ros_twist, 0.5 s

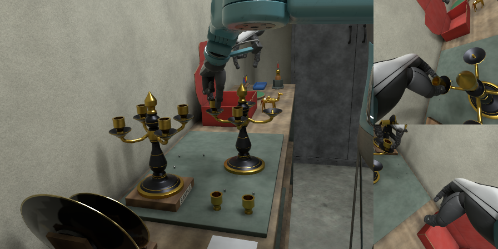R 471 -302 264, 0 0 -100, 95 32 0, 28, tips 15 17 124, 15 76 125, 6 44 74. L 513 -13 201, 0 1 -100, -66 76 0, 9, tips 16 -30 124, 15 -65 126, 7 -44 65. Camera 288 810 408, 34 -89 -30, -94 -33 -8

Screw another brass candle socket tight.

right_twist: {linear: {x: 0.000, y: 0.000, z: 0.000}, angular: {x: 0.00, y: 0.00, z: 0.00}}
right_gripper: {position: 0.028}
right_thumb: {thumb_x: 0.000, thumb_y: 0.000, thumb_z: 0.000}
right_index: {index_x: 0.000, index_y: 0.000, index_z: 0.000}
right_middle: {middle_x: 0.000, middle_y: 0.000, middle_z: 0.000}
left_twist: {linear: {x: 0.001, y: 0.001, z: 0.001}, angular: {x: 0.01, y: 0.00, z: -1.50}}
left_gripper: {position: 0.000}
left_thumb: {thumb_x: 0.000, thumb_y: 0.000, thumb_z: 0.000}
left_index: {index_x: 0.000, index_y: 0.000, index_z: 0.000}
left_middle: {middle_x: 0.000, middle_y: -0.002, middle_z: -0.004}
